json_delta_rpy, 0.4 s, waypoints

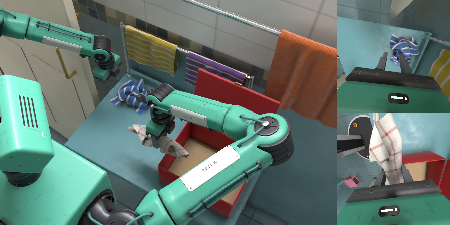R 451 -88 219, -11 0 -99, 99 2 -11, 43. L 606 243 158, 9 0 -100, 100 0 9, 36. Base. Camera -87 -480 1328, 48 31 -82, 53 -85 -1

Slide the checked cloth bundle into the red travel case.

{"right": {"position": {"x": 2.2, "y": -69.8, "z": -1.6}, "rotation": {"roll": -0.3, "pitch": 2.6, "yaw": 0.0}, "grip": 0.36}, "left": {"position": {"x": 0.2, "y": -0.1, "z": 0.0}}}
